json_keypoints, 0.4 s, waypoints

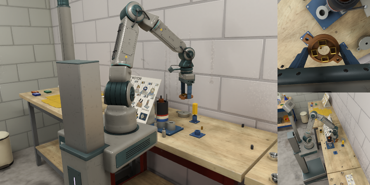R 466 -121 205, 1 0 -100, 66 75 0, 77. Base. Camera -626 -652 500, 76 61 -22, 62 -79 -3
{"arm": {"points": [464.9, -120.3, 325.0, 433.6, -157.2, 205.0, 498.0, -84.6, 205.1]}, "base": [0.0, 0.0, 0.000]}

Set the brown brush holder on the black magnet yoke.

{"arm": {"points": [418.1, -5.2, 359.6, 383.0, -31.1, 239.7, 454.0, 19.3, 239.6]}}
